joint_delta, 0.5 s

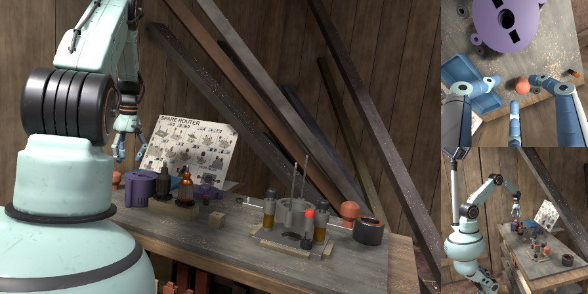R joints -15 42 79 -2 52 -87, 557 154 145, 0 0 -100, -24 97 0, 56, tips 0 -36 146, 31 18 146, -31 18 147. Torso joints 277. Base. Camera -543 -317 422, 97 13 -18, 15 -98 9

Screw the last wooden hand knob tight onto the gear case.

R463575418496502373501t500500501i500500501m500500500 B500500500
